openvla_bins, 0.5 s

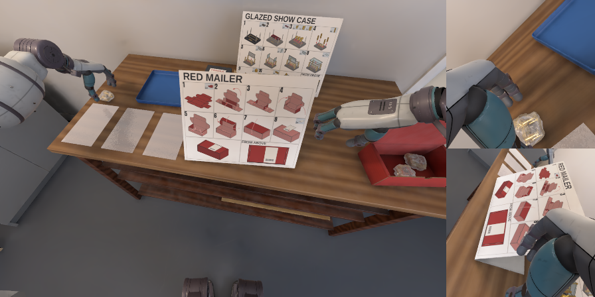R 311 -31 479, 10 32 94, -92 -33 22, 58, tips 21 19 153, 30 97 155, 6 97 155. L -536 -264 787, -12 52 85, -30 80 -53, 86, tips 21 -5 154, 30 -112 155, 6 -111 155. Base. Camera 1344, 0 -54 -84

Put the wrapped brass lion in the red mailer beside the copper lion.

128 128 128 128 128 128 123 128 128 128 128 128 128 128 128 128 126 137 144 128 128 128 184 128 128 128 128 129 128 128 128 128 128 128 128
